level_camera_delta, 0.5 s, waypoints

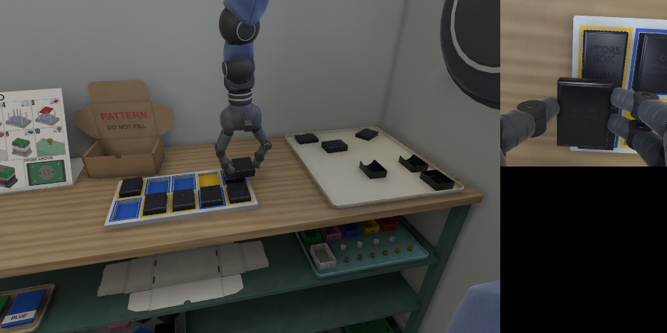R -29 410 741, 1 100 0, -98 1 -18, 51, tips 0 -37 176, 15 37 178, -15 37 178. Base. Camera 498, -1 49 87, 100 2 0

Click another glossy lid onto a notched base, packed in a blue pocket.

R361511509500499501485t500525493i500480495m500480495 B500500500
